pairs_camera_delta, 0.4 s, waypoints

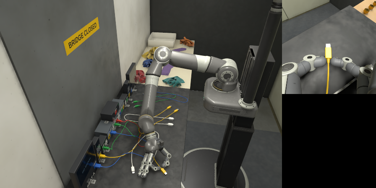R 113 416 1201, 30 94 -16, -87 21 -44, 9, tips 0 -18 158, 30 121 160, 0 14 160, -30 124 158. Camera 1047, -3 -82 -58

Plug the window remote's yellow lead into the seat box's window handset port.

position x=+1 y=+1 z=+1 rotation rx=+0.2 ry=+0.2 rz=-0.9 grip=-9 thumb thumb_x=+0 thumb_y=+6 thumb_z=-3 index index_x=+0 index_y=-4 index_z=+3 middle middle_x=+0 middle_y=-10 middle_z=-4 ring ring_x=+0 ring_y=-5 ring_z=+4
